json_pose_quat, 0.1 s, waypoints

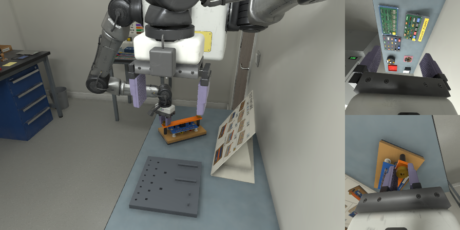R -110 -126 107, 0 1 -100, -33 -95 -1, 27. L 609 90 606, 0 0 -100, 0 100 0, 94. Base. Camera 948 179 779, -84 -21 -50, -24 97 0
{"right": {"position": [-0.110, -0.126, 0.107], "rotation": [0.003, -0.986, 0.165, 0.000], "gripper": 0.027}, "left": {"position": [0.609, 0.090, 0.606], "rotation": [0.000, -0.001, 1.000, 0.000], "gripper": 0.094}, "base": [0.000, 0.000, 0.000]}

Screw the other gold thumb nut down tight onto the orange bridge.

{"right": {"position": [-0.109, -0.127, 0.107], "rotation": [0.002, -0.790, 0.613, 0.000], "gripper": 0.016}, "left": {"position": [0.609, 0.089, 0.606]}, "base": [0.001, 0.000, 0.000]}
